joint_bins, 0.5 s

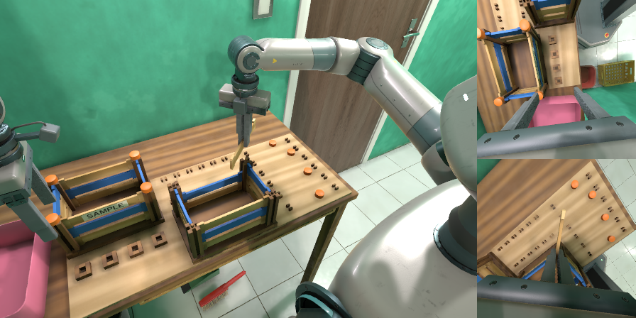R joints 99 22 -85 98 -80 97 -50, 584 -55 198, 0 -1 -100, -80 -60 1, 6. L joints 112 65 -95 100 102 -103 -59, 553 450 238, 0 0 -100, -100 9 0, 90. Torso joints 627. Camera 61 303 713, 62 -40 -68, -54 -84 1

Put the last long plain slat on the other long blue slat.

132 102 125 116 131 123 216 0 128 128 128 128 128 128 128 180 128
